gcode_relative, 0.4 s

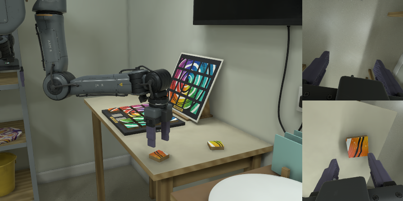R -217 -530 857, 0 0 -100, -40 92 0, 62. L 457 -78 967, 0 0 -100, 0 -100 0, 94. Base. Camera -1032 -129 1246, 88 -40 -26, -42 -91 -1

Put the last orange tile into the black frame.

T1 G91 G1 X-18.5 Y7.7 Z-1.2 A-0.1 B-0.3 C-2.4 S62.0
